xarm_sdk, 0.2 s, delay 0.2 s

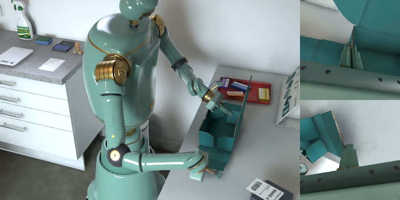R 461 -264 35, 3 64 -77, -4 -77 -64, 0. L 508 123 63, 86 -5 -51, -4 -100 4, 2. Base. Camera 667 -1428 1153, -29 78 -55, 94 33 -2
right.set_servo_cartesian([461.2, -263.9, 34.8, -140.3, 0.3, -2.6])
right.set_gripper_position(0)
left.set_servo_cartesian([507.9, 123.0, 62.9, 175.1, -58.9, 2.1])
left.set_gripper_position(17)
base.move(0.0, 0.0, 0.0)

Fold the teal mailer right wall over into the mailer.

right.set_servo_cartesian([465.2, -213.1, 95.3, -134.1, 0.2, -2.6])
right.set_gripper_position(2)
left.set_servo_cartesian([508.5, 117.0, 55.5, 181.4, -58.8, -3.3])
left.set_gripper_position(0)
